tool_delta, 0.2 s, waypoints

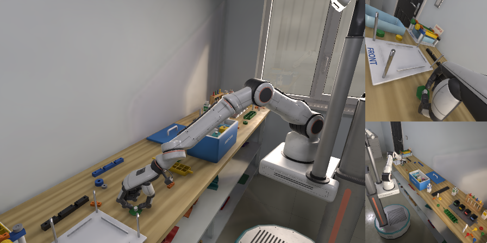R -179 653 733, -8 100 -1, -100 -8 -6, 7, tips 25 47 155, 25 87 156, 9 62 105, -14 57 94, -30 55 85. Base. Camera 666, 1 35 94, 100 -2 0

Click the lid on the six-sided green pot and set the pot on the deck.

R499500500500500500493t499505499i500495500m500499500r500499500l500500499 B500500500
